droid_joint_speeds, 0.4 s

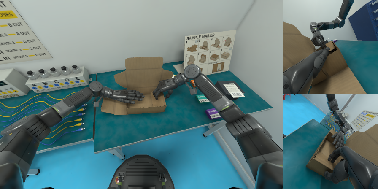R joints 51 34 -42 88 90 -80 -57, 483 -117 66, 0 13 -99, -4 99 13, 35, tips 15 20 124, 23 70 125, 6 70 124, -10 41 63, -22 39 57. L joints 53 38 -64 78 126 -58 -76, 463 76 9, -13 -47 -87, -8 88 -46, 28, tips 50 -106 75, 27 -144 97, 4 -154 102, -18 -145 98, -40 -123 85. Torso joints 239. Base. Head 0 47. Camera 115 0 569, 61 0 -79, 0 -100 0

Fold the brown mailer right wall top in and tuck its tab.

[0.02, -0.01, -0.03, 0.00, -0.05, -0.01, 0.03, 0.64, 0.000, 0.000, 0.000, 0.000, 0.000, 0.000, 0.000, 0.000, 0.000, 0.000, 0.000, 0.000, 0.000, 0.000, 0.000, 0.00, 0.00, 0.00, 0.00, 0.00, 0.00, 0.00, 0.69, 0.003, 0.000, 0.000, 0.000, 0.000, 0.000, 0.000, 0.000, 0.000, 0.000, 0.000, 0.000, -0.002, 0.000, -0.003, 0.000, 0.000, 0.000, 0.000, 0.00, 0.00]
